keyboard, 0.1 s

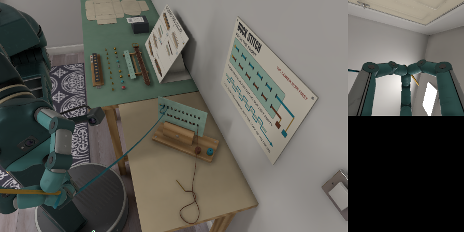R -109 225 94, 57 -16 -81, -32 -95 -3, 1, tips 0 -7 136, 10 6 136, -7 4 136. Base. Camera 889, 3 74 67, 100 -4 0

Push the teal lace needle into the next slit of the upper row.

> a8 r13 w1 k2 j2 x1
